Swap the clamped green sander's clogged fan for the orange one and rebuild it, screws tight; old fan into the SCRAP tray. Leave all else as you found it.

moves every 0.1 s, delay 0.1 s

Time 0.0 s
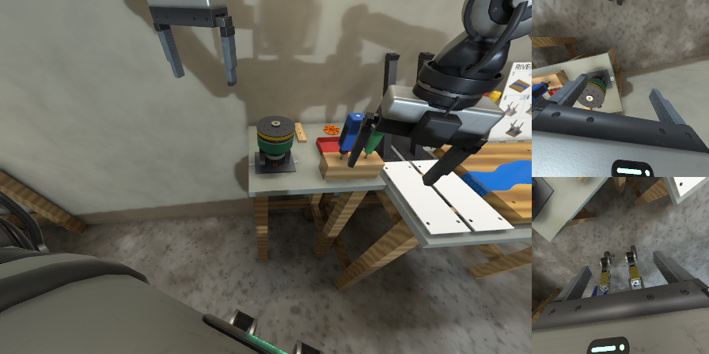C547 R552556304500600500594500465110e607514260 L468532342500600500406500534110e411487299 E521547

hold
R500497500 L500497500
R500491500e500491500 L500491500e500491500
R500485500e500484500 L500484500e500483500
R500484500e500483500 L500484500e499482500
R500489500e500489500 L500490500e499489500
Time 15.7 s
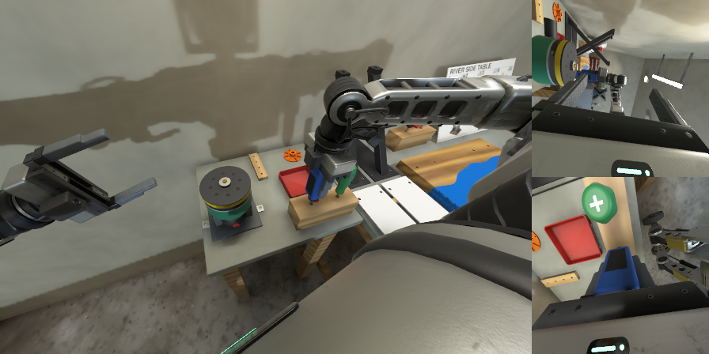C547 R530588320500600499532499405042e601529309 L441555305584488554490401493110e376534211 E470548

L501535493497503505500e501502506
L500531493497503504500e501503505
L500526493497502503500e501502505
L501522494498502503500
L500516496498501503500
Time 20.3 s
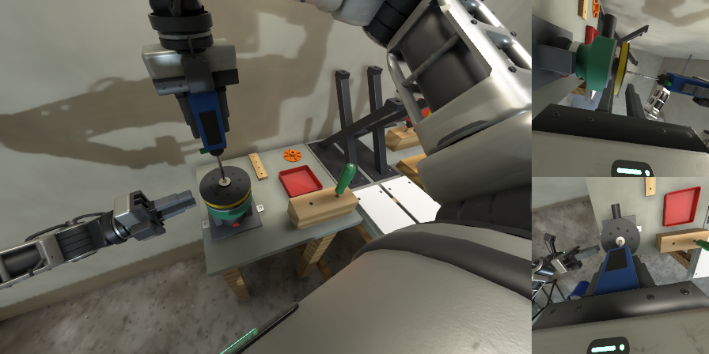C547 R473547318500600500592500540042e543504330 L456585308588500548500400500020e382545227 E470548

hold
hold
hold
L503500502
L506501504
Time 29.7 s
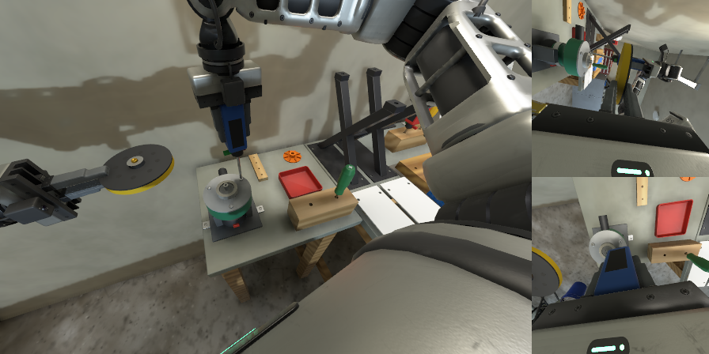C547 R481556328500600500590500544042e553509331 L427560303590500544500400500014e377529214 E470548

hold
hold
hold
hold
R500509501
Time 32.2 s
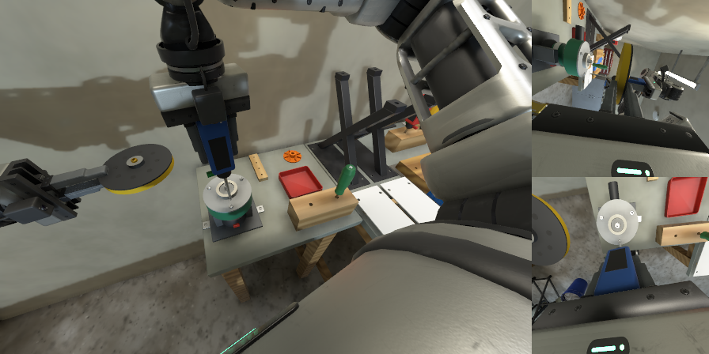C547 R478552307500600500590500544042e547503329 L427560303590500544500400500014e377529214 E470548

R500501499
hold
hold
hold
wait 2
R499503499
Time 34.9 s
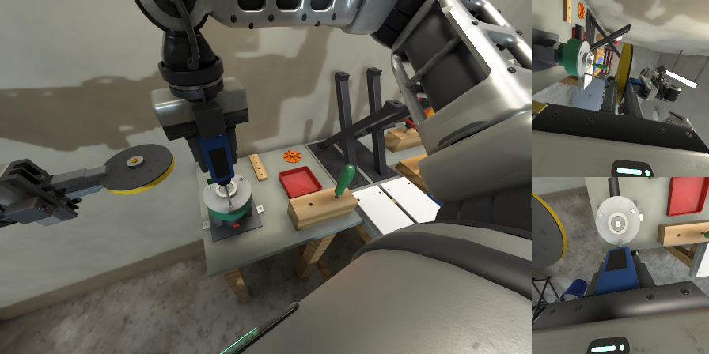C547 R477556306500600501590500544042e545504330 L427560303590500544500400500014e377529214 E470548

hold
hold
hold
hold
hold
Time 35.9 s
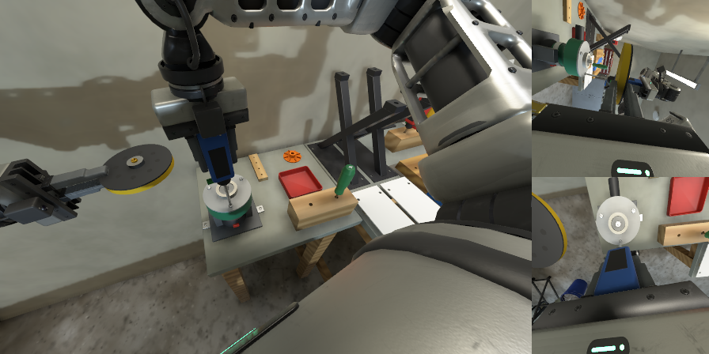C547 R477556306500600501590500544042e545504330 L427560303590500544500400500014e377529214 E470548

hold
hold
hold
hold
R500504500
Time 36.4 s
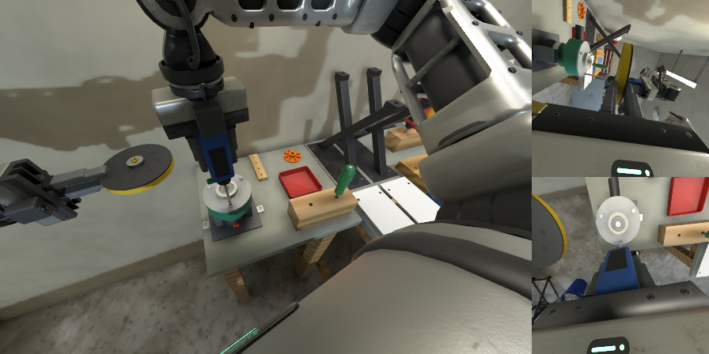C547 R477556306500600500590500544042e545505330 L427560303590500544500400500014e377529214 E470548

R500497500
R497490502
R493485506
R483489514
R473495524e479499499
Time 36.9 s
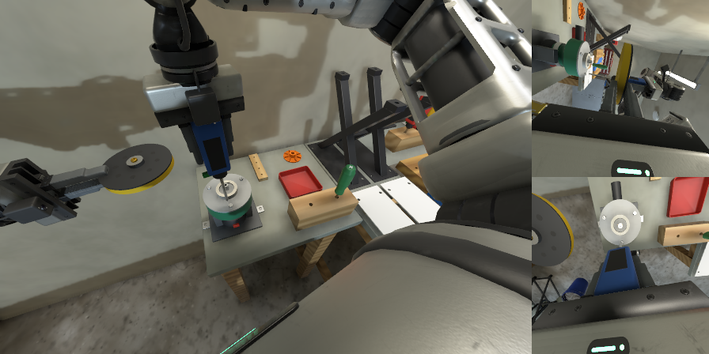C547 R475551308500600500590500544042e544503329 L427560303590500544500400500014e377528214 E470548

R468499528e475499498
R471500525
R481503516
R491506508
R497504503
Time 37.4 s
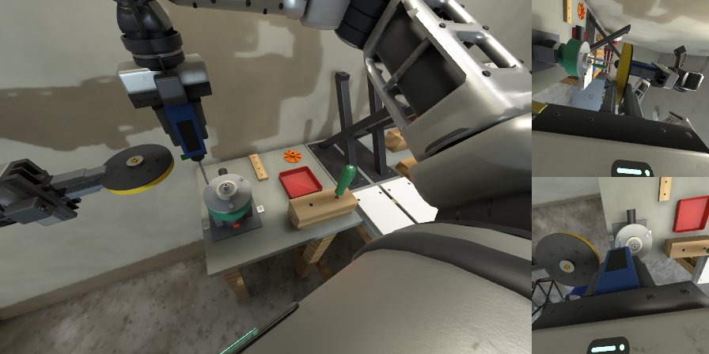C547 R461552320500600500590500544042e533504328 L427560303590500544500400500014e377529214 E470548

hold
hold
R500503500
R500507501
R500508501
R500507500
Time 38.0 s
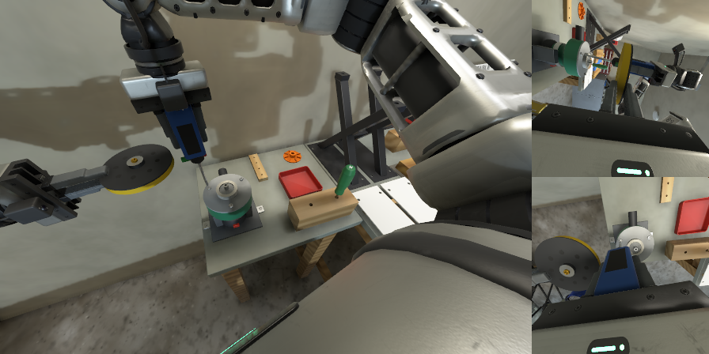C547 R461555320500600500590500544042e532506329 L427560303590500544500400500014e377529214 E470548

R501507499
R500507500
hold
R499508501
hold
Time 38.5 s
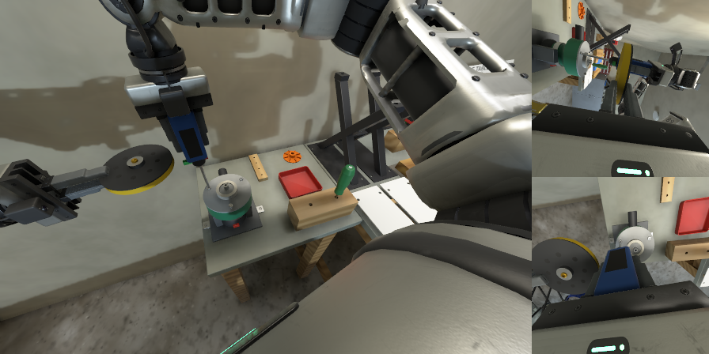C547 R461557320500600500590500544042e532507329 L427560303590500544500400500014e377529214 E470548

hold
hold
hold
hold
hold
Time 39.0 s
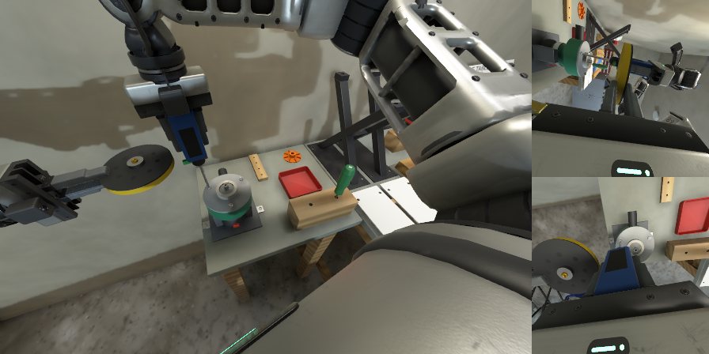C547 R461556320500600500590500544042e532507329 L427560303590500544500400500014e377529214 E470548

hold
hold
hold
R500509501
hold
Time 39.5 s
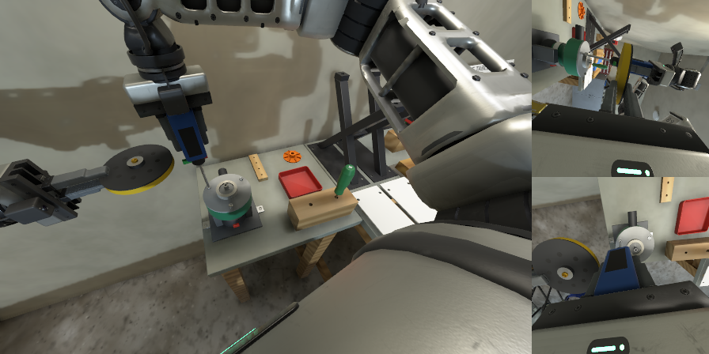C547 R461556320500600500590500544042e532506329 L427560303590500544500400500014e377529214 E470548

hold
hold
hold
hold
R499510501
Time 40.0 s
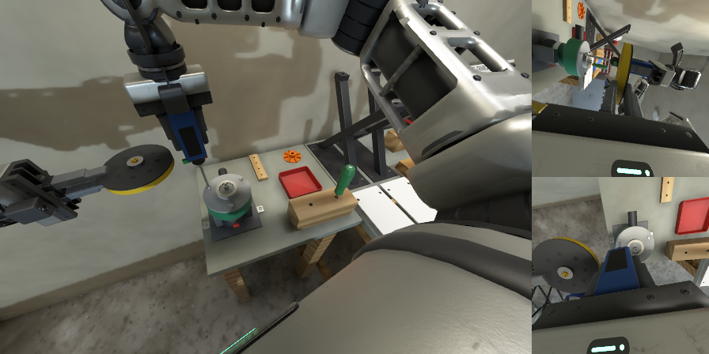C547 R461556320500600500590500544042e532506329 L427560303590500544500400500014e377529214 E470548

hold
hold
R500510500
hold
hold
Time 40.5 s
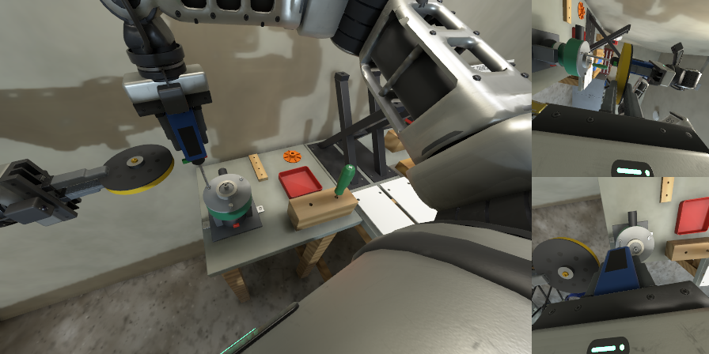C547 R461556320500600500590500544042e532506329 L427560303590500544500400500014e377529214 E470548

hold
hold
hold
hold
R500509501
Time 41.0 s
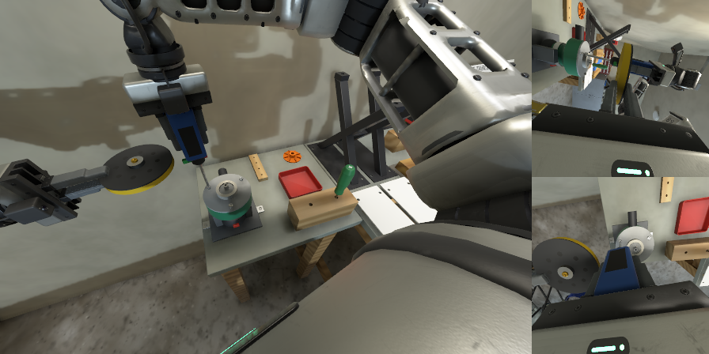C547 R461556320500600500590500544042e532506329 L427560303590500544500400500014e377529214 E470548

R500503501
R500497501
R500490500 L504500503
R500485499 L509499504
R500489499 L510500504
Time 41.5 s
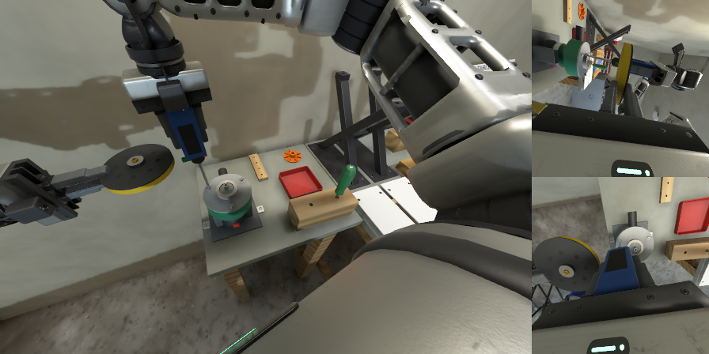C547 R461554320500600500590500544042e533506328 L428560304590500544500400500014e377529214 E470548

L508500504
L506500504
L506499503
L505499502
R500498500 L501500500
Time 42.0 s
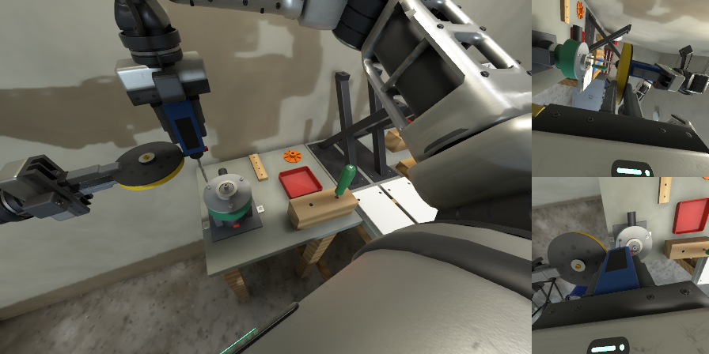C547 R461551320500600500590500544042e532504328 L432560306590500544500400500014e377529217 E470548

R501492500 L493500497
R502486500500502500500 L486500493
R508480499500506500500 L479500489
R516478499500511500500 L474500488
R529488499500520500500e528490499 L472499487
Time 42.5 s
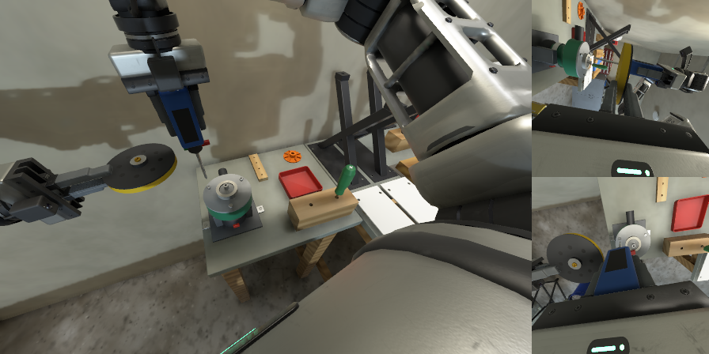C547 R462546320500600500592500540042e534502328 L427560303590500544500400500014e377529214 E470548

R541502499500529500500e541495500 L473499487
R550511499500534500500 L478500489e499498494
R554516499500537500500 L485500492
R555519499500539500500 L493500496
R555520499499539499500 L498500499
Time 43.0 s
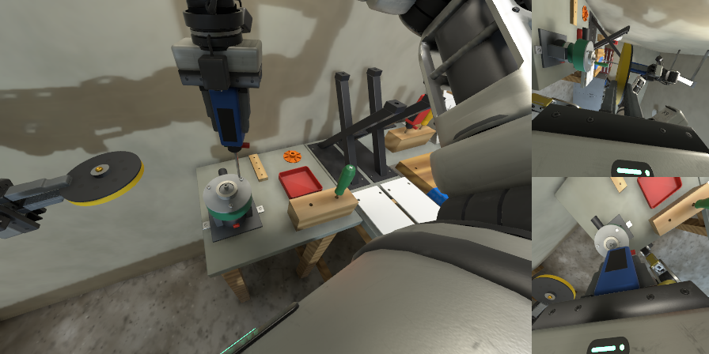C547 R485548320499600500599501486042e557501327 L414560297590500544500400500014e376529209 E470548

R555520499499539499500
R555519498500539499500
R555518498500539500500
R553519499500538500500
R543522499500531499500
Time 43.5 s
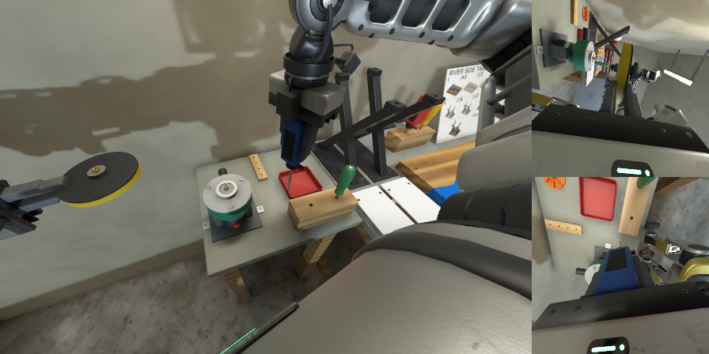C547 R516559320499600500563501422042e588513319 L413560297590500544500400500014e376529209 E470548

R530524499500522499500
R516521500500512499500
R506516500
R501508500
R500502500
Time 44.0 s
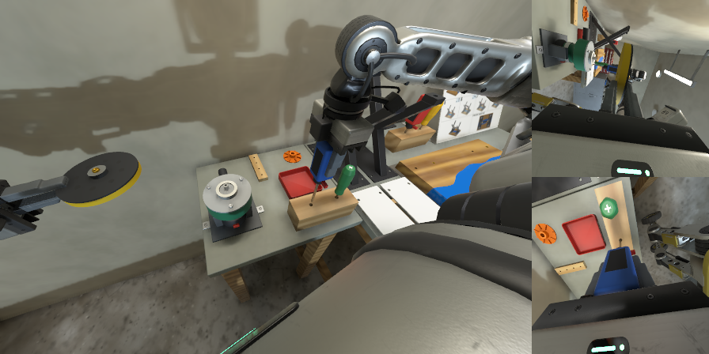C547 R530571320500600500532500405042e601524309 L413560297590500544500400500014e376529209 E470548

hold
hold
R500503500
R500507499
R500509499
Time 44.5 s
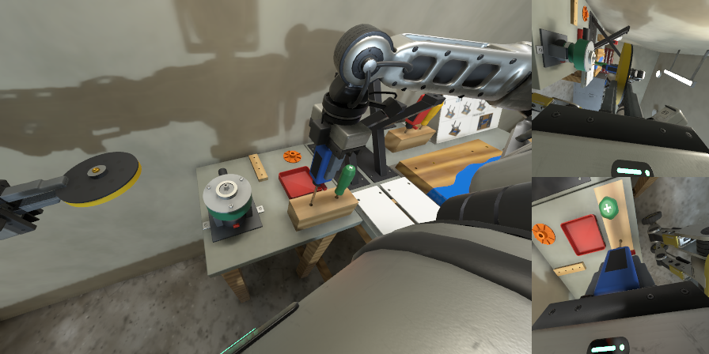C547 R530573320500600500532500405042e601524309 L413560297590500544500400500014e376529209 E470548

R500511500500500501500
R500517500
R500523499
R500524500
R500522500
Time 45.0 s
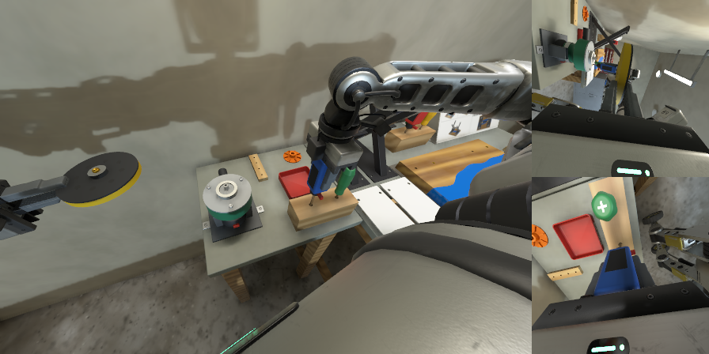C547 R530583319500600500532500405042e602526308 L413560297590500544500400500014e376529209 E470548

R500516500
R500509500
R499503500
hold
hold
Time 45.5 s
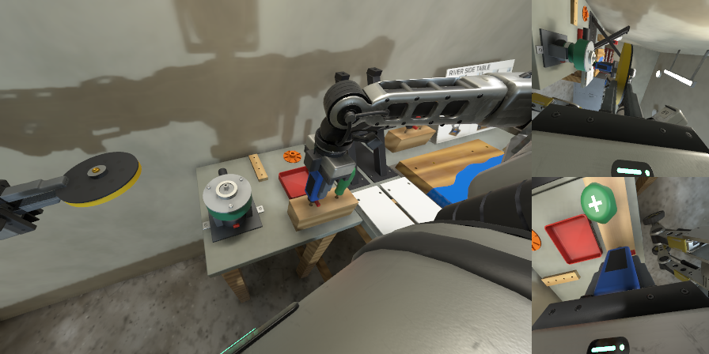C547 R530589319500600500532500405042e601527309 L413560297590500544500400500014e376529209 E470548

R500499500
R500500500500500500528
hold
hold
hold
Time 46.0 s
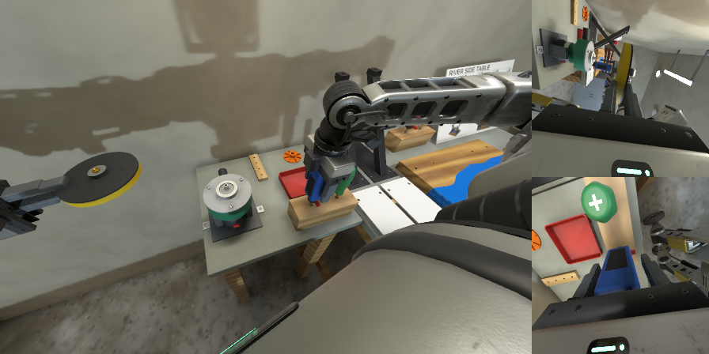C547 R530589320500600500532500405070e601527309 L413560297590500544500400500014e376529209 E470548

hold
hold
hold
hold
R500493499
R500483500
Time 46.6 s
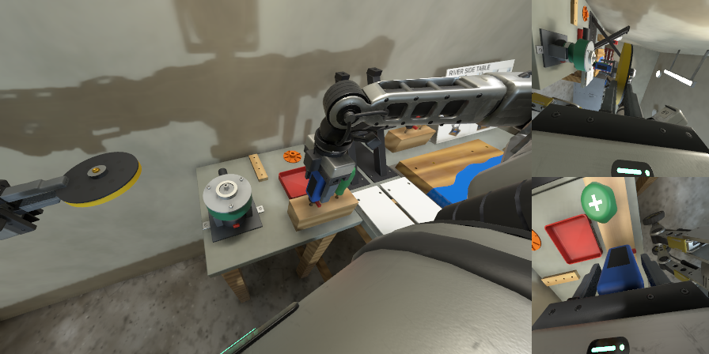C547 R530589319500600500532500405070e601527309 L413560297590500544500400500014e376529209 E470548

R500469500
R500457500e499489499
R499453500e497487502
R495457500500499500497e492485506
R485474499499496500500
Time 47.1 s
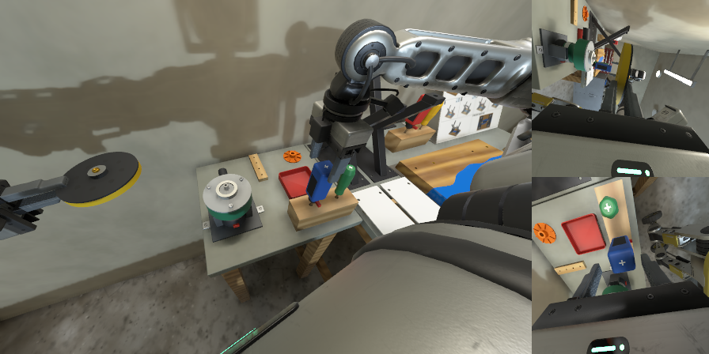C547 R530568320499600500532501405070e601523309 L413560297590500544500400500014e376529209 E470548

R474492500500493500500
R459508500500489500500
R447517500500486500500
R443520499500484500500e443483531
R442521499500484500500
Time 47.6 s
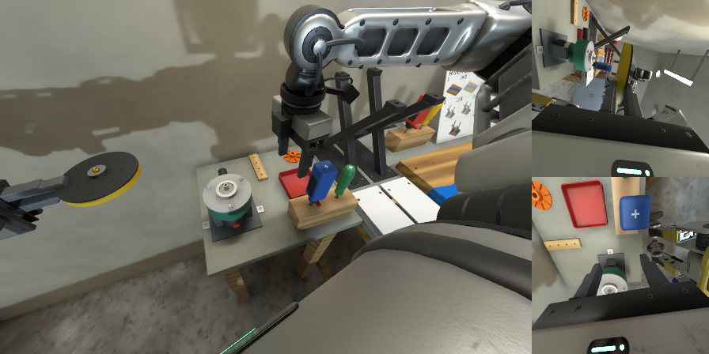C547 R509569319500600500550500413067e584514321 L413560297590500544500400500014e376529208 E470548

R442521499500484501500
R442521499500484501500
R447521500500486501500
R455522500500488501500
R471525500500492501500
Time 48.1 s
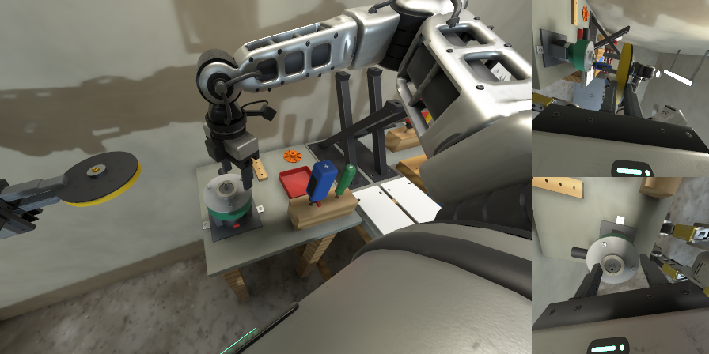C547 R479580318500600500572499431067e551512332 L413560297590500544500400500014e376529209 E470548

R486526500500496501500e484510502
R496520500
R500512501
R501507500
hold
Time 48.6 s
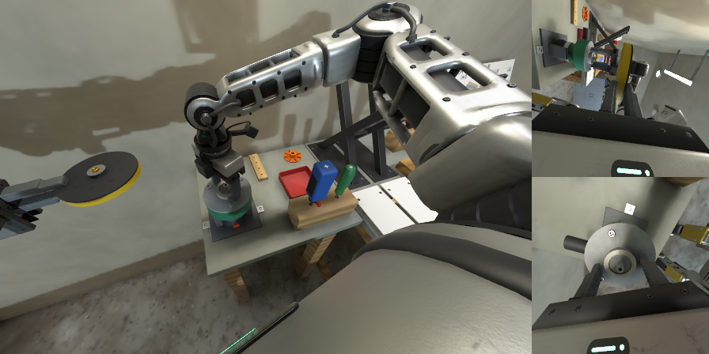C547 R473590318500600499576500435067e542517333 L413560297590500544500400500014e376529209 E470548

R500500500
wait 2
R499499501501499500500
R499499501501499500460
R500500501500500500460
R500500500500500500460
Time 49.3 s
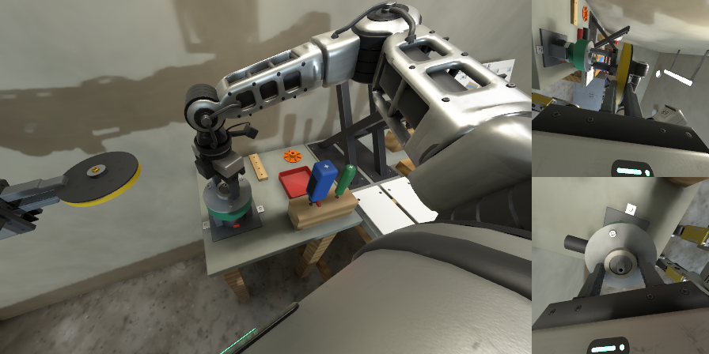C547 R473590318500600500577501436053e541517333 L413560297590500544500400500014e376529209 E470548

R500500500500500500490
R500500500500500500490
R500500500500500500490
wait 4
R500492500
R500483500
R501474500
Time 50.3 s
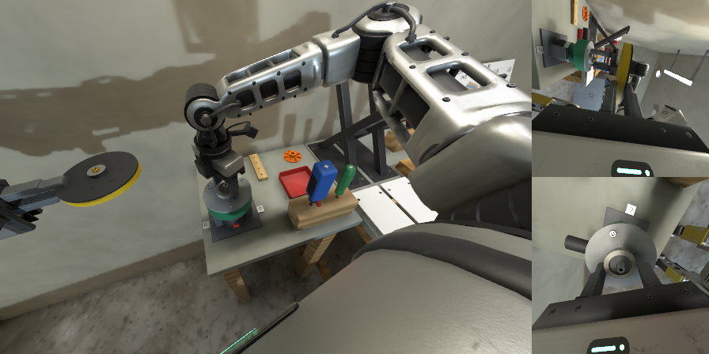C547 R473589318500600500576501436053e542517333 L413560297590500544500400500014e376529208 E470548

R502470501500499500500
R504473505500496500500
R507480510500492500500
R515493518500486500500
R522505527500479500500
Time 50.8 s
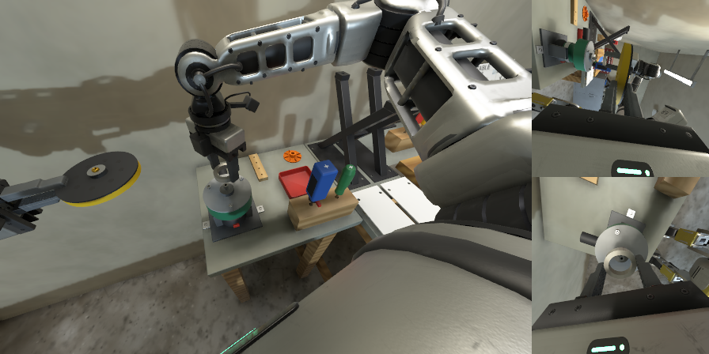C547 R475575321499600500581501441053e546511332 L413560297590500544500400500014e376529209 E470548

R527518536500472499500e527511500
R529527541500467499500
R521531542500465500500
R509531541501465500500
R491531538501465500500
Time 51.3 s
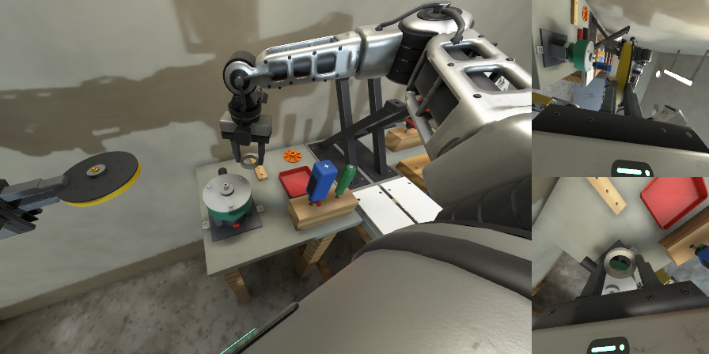C547 R487585340499600499600501490053e558519332 L413560297590500544500400500014e376529208 E470548

R476531535501464500500
R464531534501464500500
R458532532501466500500
R462536525501472500500
R470540518501479501500
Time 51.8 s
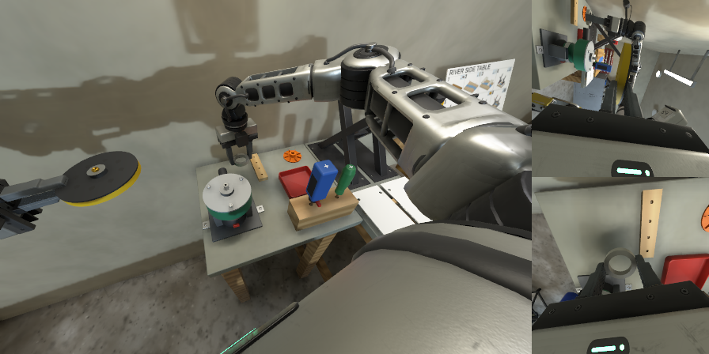C547 R474603360500600500584500554053e539530333 L413560297590500544500400500014e376529208 E470548

R482538510501487501500
R491531504501494501500
R495521501
R498513500
R499508500500500500500
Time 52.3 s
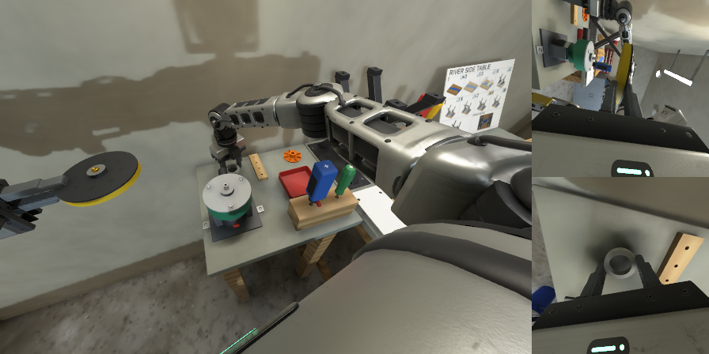C547 R466621365500600500571500571053e524543329 L413560297590500544500400500014e376529208 E470548

R500506500
hold
R499501499
hold
hold
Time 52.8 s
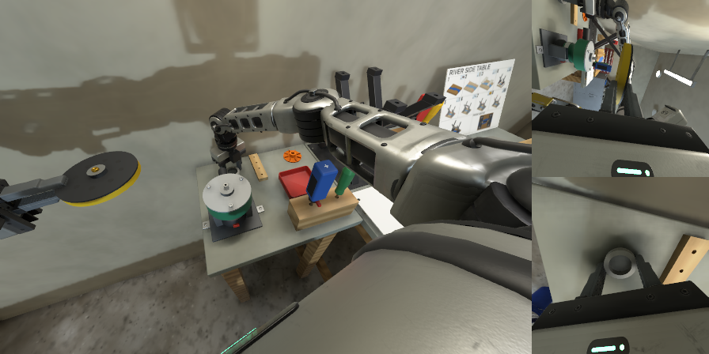C547 R466624365500600500571500571053e523544329 L413560297590500544500400500014e376529208 E470548

R500500500500500500515
hold
hold
hold
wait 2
R500492500
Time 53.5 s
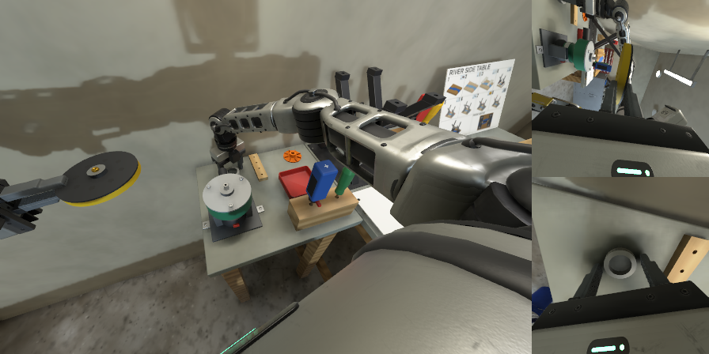C547 R466624365500600500571500571068e523544329 L413560297590500544500400500014e376529209 E470548

R500482500
R500469497500504500500
R500459494500509500460e511473507
R499457487500518500460e512469506
R499461480499528500460e512474505
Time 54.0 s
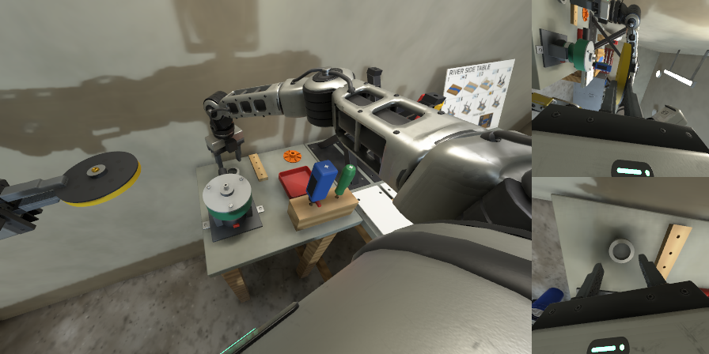C547 R465609363499600501578500563047e527537331 L413560297590500544500400500014e376529209 E470548

R498466475499535500490
R497468472500538500500
R497469471500540500500
R497469471499541500500
R497469471499541500500
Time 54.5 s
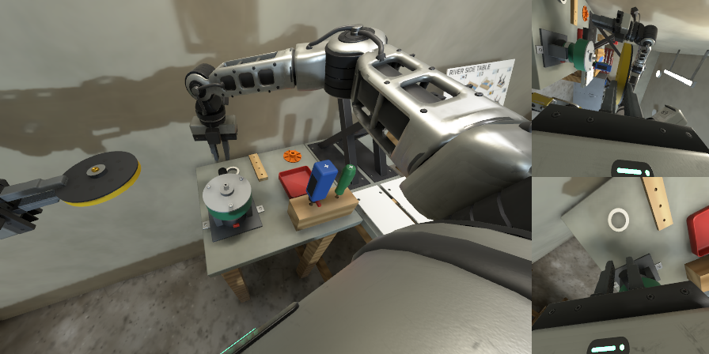C547 R464590349500600501600500499022e533523333 L413560297590500544500400500014e376529209 E470548

R497469471499540500500
R497470471500540500500
R497471471500540500500e500477495
R497475473499538500500e499479495
R498481475499536500500e499482495
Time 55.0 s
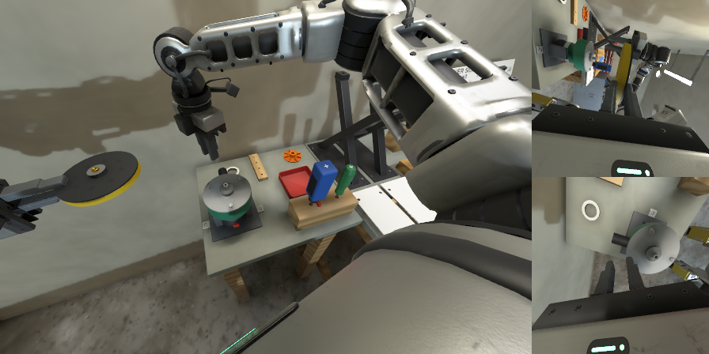C547 R463573333500600501572501431022e535512331 L413560297590500544500400500014e376529209 E470548

R498492478500531500500e499490497
R498504482500526500500e497496498
R498516486500521500500
R499526489500516501500
R499535493499510501500
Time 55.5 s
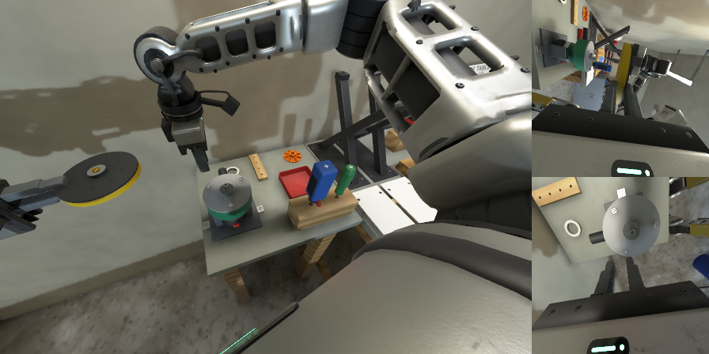C547 R462575322500600501529501404022e533507329 L413560297590500544500400500014e376529209 E470548

R500537497499505500500
R500529498500502500500
R500518499
R500509500
hold
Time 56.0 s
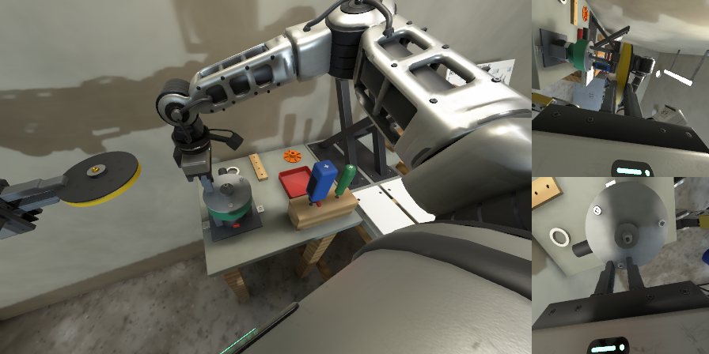C547 R462590321500600500522500402022e531515331 L413560297590500544500400500014e376529209 E470548

hold
hold
R500500500500500500479
hold
hold
R500500500
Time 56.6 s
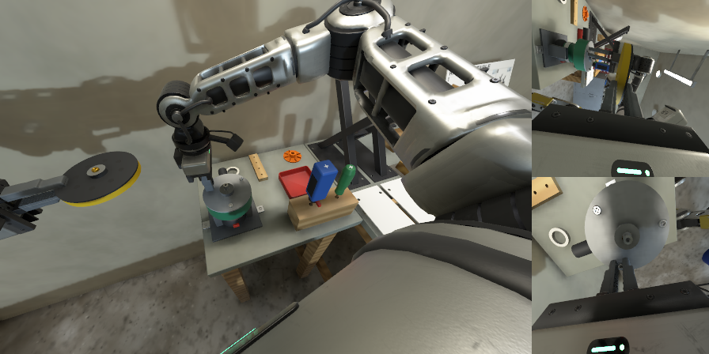C547 R462590321499600500522500402009e531515331 L413560297590500544500400500014e376529209 E470548

hold
hold
R500499500500492500500
R500498501500485500500
R500492501500489500500
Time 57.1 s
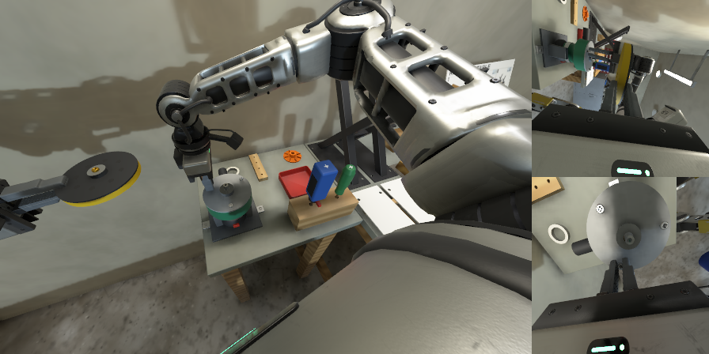C547 R462590321499600500530500405009e531515331 L413560297590500544500400500014e376529209 E470548

R501485501
R503481506
R507482514
R515493529
R522505542e521505504
